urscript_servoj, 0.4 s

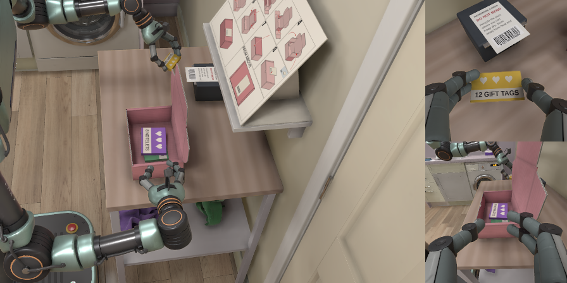R joints 9 24 93 97 -93 11, 459 -152 961, -1 95 -31, 100 1 0, 33, tips 0 -26 146, 12 24 147, -12 24 147. L joints 6 41 93 63 -64 47, 567 377 887, 53 -35 -77, -63 -77 -9, 69, tips 0 47 145, 12 -32 146, -12 -45 147. Torso joints 734. Base. Camera 345 -886 1967, 21 61 -76, 97 -20 10
servoj([0.1498, 0.4239, 1.6249, 1.6885, -1.6156, 0.1947]) # right
rq_move(189) # right
set_thumb([0.000, -0.026, 0.146]) # right
set_index([0.012, 0.024, 0.147]) # right
set_middle([-0.012, 0.024, 0.147]) # right
servoj([0.1018, 0.7213, 1.6207, 1.1017, -1.1210, 0.8270]) # left
rq_move(116) # left
set_thumb([0.000, 0.047, 0.145]) # left
set_index([0.012, -0.032, 0.146]) # left
set_middle([-0.012, -0.045, 0.147]) # left
set_torso([0.734])
set_base([0.000, 0.000, 0.0000])

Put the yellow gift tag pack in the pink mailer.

servoj([0.1488, 0.4246, 1.6263, 1.6887, -1.6149, 0.1951]) # right
rq_move(190) # right
set_thumb([0.000, -0.025, 0.146]) # right
servoj([0.0014, 0.7462, 1.8036, 1.2936, -1.2891, 0.5381]) # left
rq_move(147) # left
set_thumb([0.000, 0.040, 0.145]) # left
set_index([0.012, -0.031, 0.146]) # left
set_middle([-0.012, -0.032, 0.146]) # left
set_base([0.000, 0.000, 0.0001])
